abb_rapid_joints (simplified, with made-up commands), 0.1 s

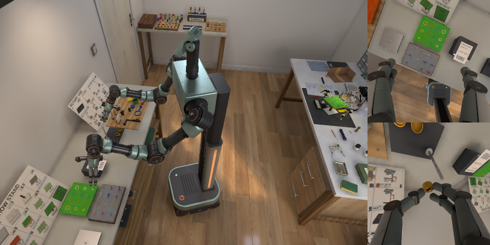R joints 20 10 95 21 -81 -86, 634 -249 212, 54 19 -82, -3 98 21, 10, tips 0 -16 145, 12 15 147, -12 9 145. L joints 44 0 84 0 -110 90, 655 238 323, 29 0 -96, 0 -100 0, 126, tips 0 75 145, 12 -74 147, -12 -74 147. Torso joints 891. Base. Camera 324 923 1384, -16 -64 -75, -97 24 0
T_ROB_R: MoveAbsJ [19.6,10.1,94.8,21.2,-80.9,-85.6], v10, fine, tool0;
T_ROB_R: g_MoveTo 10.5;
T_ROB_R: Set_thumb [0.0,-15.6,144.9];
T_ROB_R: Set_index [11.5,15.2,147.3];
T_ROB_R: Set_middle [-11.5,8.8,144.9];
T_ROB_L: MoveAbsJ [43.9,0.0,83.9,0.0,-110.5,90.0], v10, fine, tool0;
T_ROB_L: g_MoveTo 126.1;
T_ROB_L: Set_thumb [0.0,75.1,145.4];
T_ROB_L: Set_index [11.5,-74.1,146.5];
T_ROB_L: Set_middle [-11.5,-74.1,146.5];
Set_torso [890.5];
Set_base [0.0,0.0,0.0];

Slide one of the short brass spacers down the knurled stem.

T_ROB_R: MoveAbsJ [22.2,3.6,92.4,15.7,-81.6,-87.5], v400, fine, tool0;
T_ROB_R: g_MoveTo 0.0;
T_ROB_R: Set_thumb [0.0,-11.6,144.1];
T_ROB_R: Set_index [11.5,7.2,144.3];
T_ROB_R: Set_middle [-11.5,8.7,144.9];
T_ROB_L: MoveAbsJ [43.9,-0.1,84.0,-0.1,-110.6,90.1], v10, fine, tool0;
Set_base [0.1,0.2,0.0];
